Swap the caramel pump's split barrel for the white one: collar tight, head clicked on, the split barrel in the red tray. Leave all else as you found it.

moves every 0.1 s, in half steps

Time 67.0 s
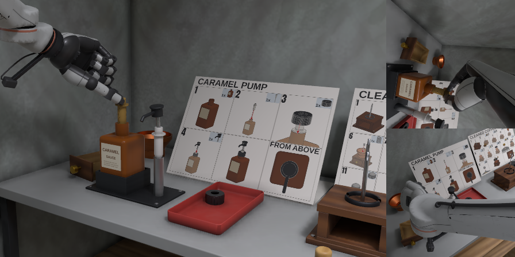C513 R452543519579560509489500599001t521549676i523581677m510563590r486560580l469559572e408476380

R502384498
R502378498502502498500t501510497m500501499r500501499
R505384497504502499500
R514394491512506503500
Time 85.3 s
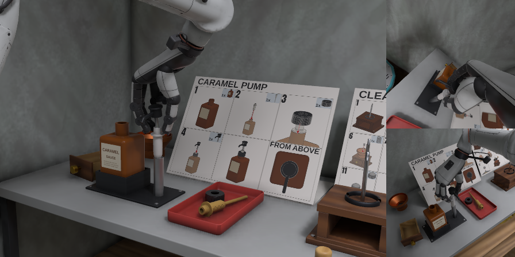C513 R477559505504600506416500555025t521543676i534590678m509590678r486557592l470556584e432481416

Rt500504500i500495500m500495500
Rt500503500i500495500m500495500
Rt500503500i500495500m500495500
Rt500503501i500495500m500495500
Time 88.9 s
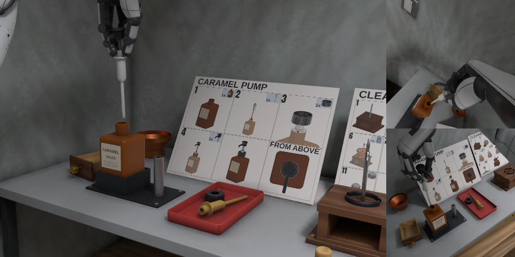C513 R454515520498600507416495554007t520551676i534579678m509580678r486561579l469559572e428482422

hold
hold
R498500498498500502500
R498502500495500503500
R500504500493500503500
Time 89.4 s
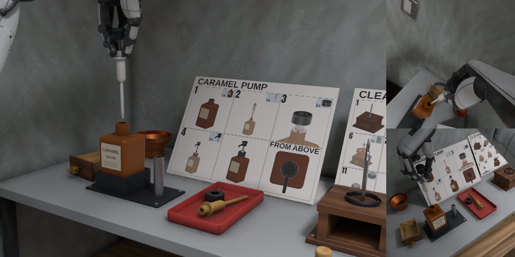C513 R454516520497600505416495554007t520551676i534579678m509580678r486561579l469559572e429483423

R500506500494500501500
R498510498t505517495
R497514497
R498520498
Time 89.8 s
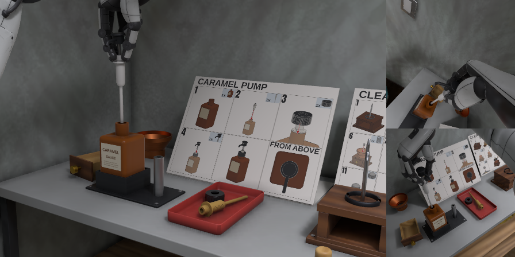C513 R454518520497600502416496555007t521551677i534579678m509580678r486561579l469559572e429483424

R500526498t503511496i498493497m500494497
R501540496
R499554496
R500562498i499494498
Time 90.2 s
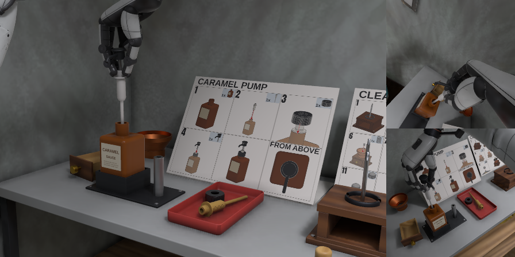C513 R454529520497600502416496555007t521550676i533579678m509579678r486561579l469559572e428482422

R498560498t503514496i499493498m499493497
R498550498t503516495i498492497
R501536496t503518495i498491497m499492496
R500518498t503517495
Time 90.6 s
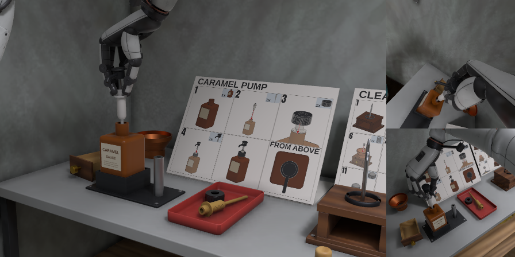C513 R454539520497600502416496555007t521551676i534579678m509579678r486561579l469559572e427482421

R500506498t503514496i498492497m500493497
R498500498500498500500t504515495i498491496m500492496
Rt503511497i498493497m500494497
hold
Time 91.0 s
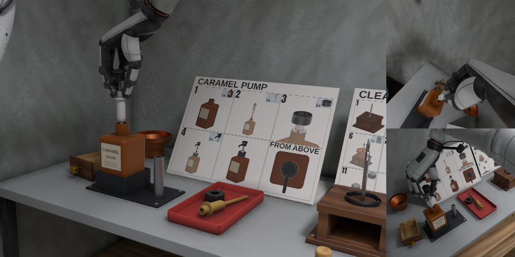C513 R454540520497600502416496554007t521551676i534579678m509579678r486561579l469559572e427482421

hold
R501500496500500502500
R503504497497500503500
R502510498
